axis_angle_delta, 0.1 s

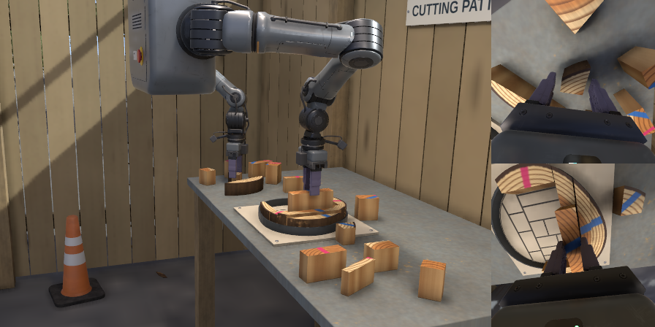R 386 -105 119, 1 0 -100, -3 -100 0, 30. L 350 438 50, 0 0 -100, 60 80 0, 64. Base. Camera -337 -1415 520, 36 91 -21, 93 -36 1

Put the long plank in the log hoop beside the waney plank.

right position: 0.0 0.0 -2.3; gripper: 2.2
left position: 0.0 0.0 -0.2; rotation: 0.50 -0.84 -0.22 0.1
